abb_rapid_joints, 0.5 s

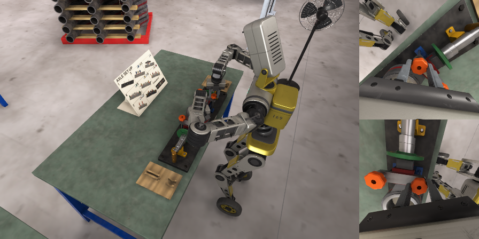R joints 85 33 -81 126 -90 98 160, 319 -85 989, 0 -1 -100, -93 -38 0, 39. L joints 112 55 -111 133 -82 80 -158, 319 186 990, 0 0 -100, 80 61 0, 39. Torso joints 428. Base. Camera 56 985 1933, 29 -61 -74, -90 -44 1
T_ROB_R: MoveAbsJ [84.8,33.2,-81.1,125.9,-90.2,98.0,160.3], vmax, fine, tool0;
T_ROB_R: g_MoveTo 39.2;
T_ROB_L: MoveAbsJ [112.4,55.0,-110.6,132.6,-81.9,80.0,-158.1], vmax, fine, tool0;
T_ROB_L: g_MoveTo 39.4;
Set_torso [427.5];
Set_base [0.0,0.0,0.0];

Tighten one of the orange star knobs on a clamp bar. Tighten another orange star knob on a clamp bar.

T_ROB_R: MoveAbsJ [85.5,33.8,-81.7,126.4,-90.1,96.8,108.6], vmax, fine, tool0;
T_ROB_R: g_MoveTo 50.2;
T_ROB_L: MoveAbsJ [114.6,54.6,-113.1,132.6,-81.2,78.4,-108.4], vmax, fine, tool0;
T_ROB_L: g_MoveTo 50.4;
Set_base [0.2,0.0,0.0];
